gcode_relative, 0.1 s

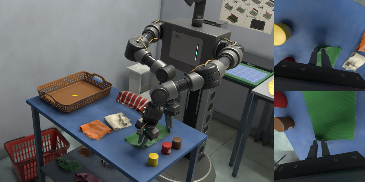R 435 163 38, 0 22 -97, -1 -97 -22, 14. L 660 167 41, 1 -24 -97, -2 -97 24, 14. Base. Camera 1591 918 947, -67 -58 -47, -68 73 7

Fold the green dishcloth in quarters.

T1 G91 G1 X0.3 Y1.9 Z11.6 A1.1 B0.0 C-1.0 S13.9
T2 G91 G1 X-0.8 Y2.1 Z11.1 A0.1 B-0.3 C-0.8 S13.9
